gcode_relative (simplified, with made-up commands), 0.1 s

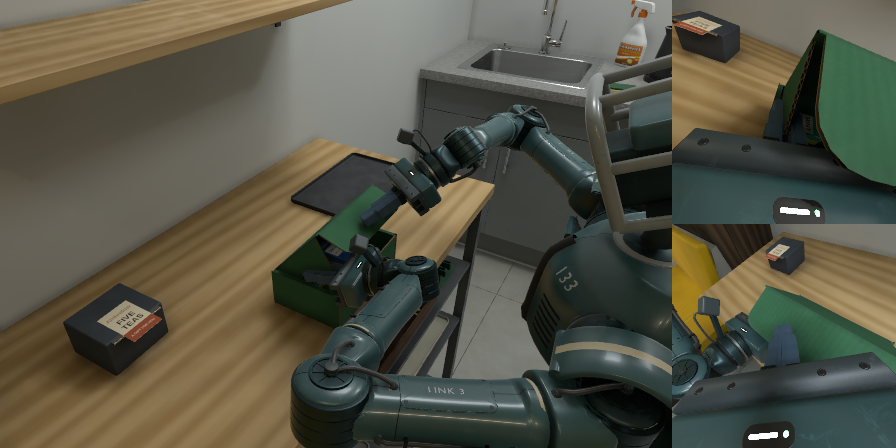R 454 -20 1072, 59 62 -52, 72 -69 -1, 0. L 524 65 979, 96 -1 -30, 1 -100 7, 6. Base. Camera 160 676 1558, 38 -74 -55, -89 -46 0

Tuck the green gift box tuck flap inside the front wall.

T1 G91 G1 X0.7 Y0.0 Z-0.2 A0.0 B0.0 C0.0 S4.3
T2 G91 G1 X-5.2 Y1.6 Z1.9 A1.1 B1.2 C-1.0 S20.7
